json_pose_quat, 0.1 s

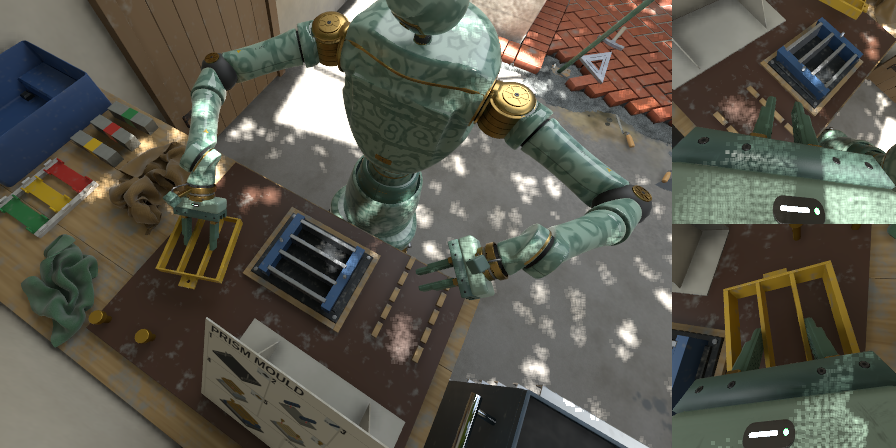R 704 -263 86, 67 23 -71, 33 -94 0, 56. L 543 250 193, 42 -60 -68, -82 -57 -1, 24. Base. Camera 787 158 815, -38 -19 -91, -50 86 3
{"right": {"position": [0.704, -0.263, 0.086], "rotation": [0.063, -0.911, -0.155, -0.377], "gripper": 0.056}, "left": {"position": [0.543, 0.250, 0.193], "rotation": [0.181, 0.812, -0.427, 0.354], "gripper": 0.024}, "base": [0.000, 0.000, 0.000]}

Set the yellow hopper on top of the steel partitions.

{"right": {"position": [0.697, -0.248, 0.116], "rotation": [0.092, -0.895, -0.221, -0.376], "gripper": 0.045}}
